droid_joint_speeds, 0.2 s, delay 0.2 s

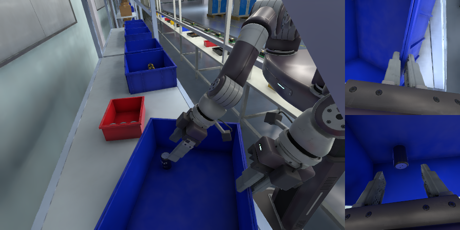R joints -55 67 8 50 -47 41 86, 513 267 93, 60 1 -80, -2 100 0, 70. L joints 52 14 35 113 82 24 -48, 345 415 120, 46 -6 -89, -88 11 -46, 14. Torso joints 939. Camera 465 659 482, 9 -82 -57, -100 -6 -7

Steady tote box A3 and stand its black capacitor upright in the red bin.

[0.00, 0.01, 0.00, -0.01, 0.00, 0.00, 0.00, 0.26, 0.00, 0.00, 0.00, 0.00, 0.00, 0.00, 0.00, 0.89, 0.000]
